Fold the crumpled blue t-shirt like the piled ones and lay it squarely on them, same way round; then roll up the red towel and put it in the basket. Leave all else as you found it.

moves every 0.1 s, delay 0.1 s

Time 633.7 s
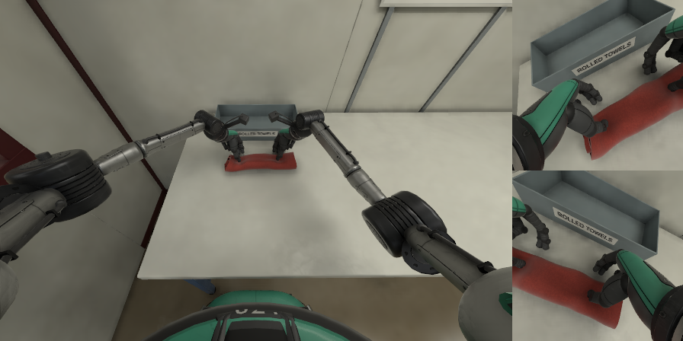C550 R521629379472594479497521598040t514521624i524575626m507576626r490540566l479539560e568581286 L485630377528594479496480402040t515480624i524425626m506425625r490459566l479460559e423562294 E500546

R500488498504499500500t499500500
R500488499505499500500
R500490499505499500500t501497500
R500491498505499499500e510503495
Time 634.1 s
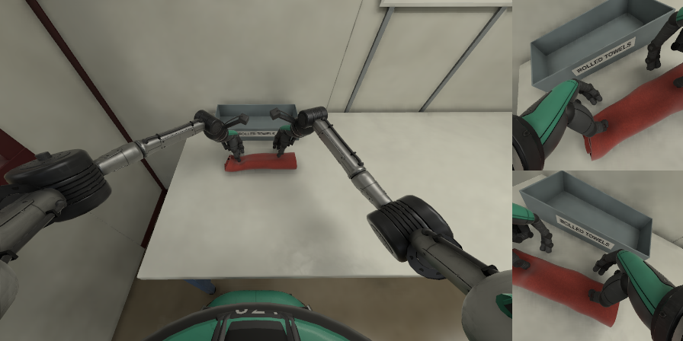C550 R522624379472595484495515599039t513522624i524575626m507576626r490540566l479539560e571583284 L485630377528594479496480402041t515481624i524425626m506425625r490459566l479460559e423562294 E500546

R500491498506499499500t502497501e510503495 Lt497497499
R500493497506499500500
R499495496506500500500t501499500 Lt497498499
R500498494505500499500 Lt497498500
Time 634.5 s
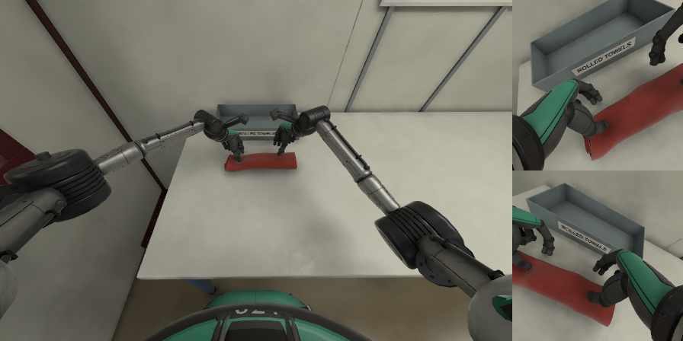C550 R521620378473596492494506600042t515518625i524575626m507576626r490540566l479539560e574584282 L485630377528594479496480402041t515481624i524425626m506425625r490459566l479460559e423562294 E500546

R500499493505499499500
R500499493506499500500
R500500493506500500500
R499499493505500500500
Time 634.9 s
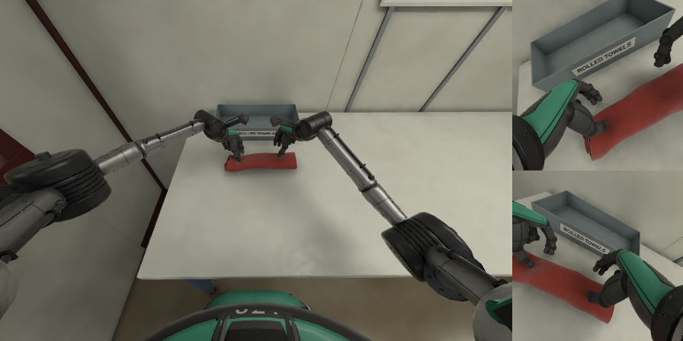C550 R522619375474596500493498600042t515518624i524575626m507576626r490540566l479539560e578587277 L485630377528594480496480402041t515481624i524425626m506425625r490459566l479460559e423562294 E500546

R499499493505500499500
R500500493506500499500
R500500493506499500500
R500500493505499500500 Lt497498500
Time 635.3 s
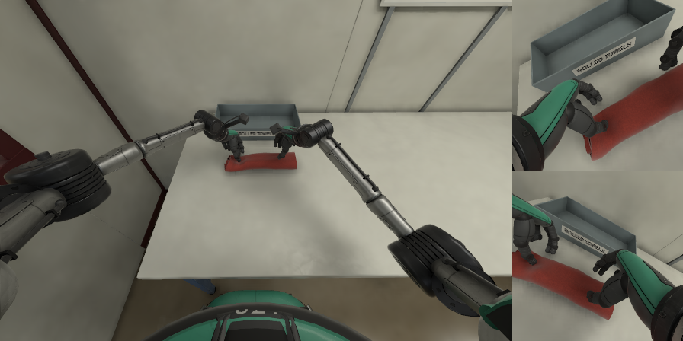C550 R522619372474596509494489599042t515518624i524575626m507576626r490540566l479539560e580590272 L485630377528594480496480402041t515481624i524425626m506425625r490459566l479460559e423562294 E500546

R500499493505500500500
R500500493506500499500
R499501492506499499500
R500502491505499500500 Lt497499499
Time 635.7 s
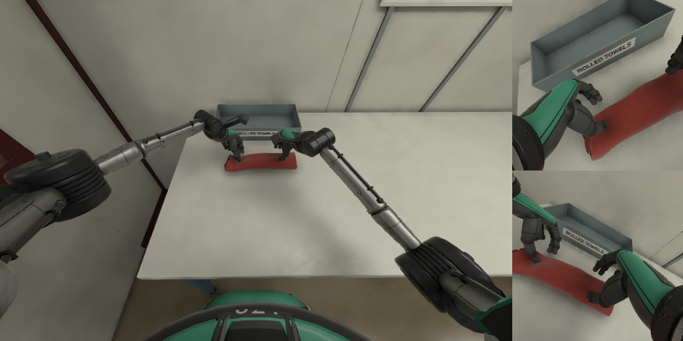C550 R522618369475595517493481598042t515518624i524575626m507576626r490540566l479539560e583592267 L485630377528594480496480402041t515481625i524425626m506425625r490459566l479460559e423562294 E500546

R500502491505499500500
R500502492505500500500
R499502493505500500500
R500502495504500500500
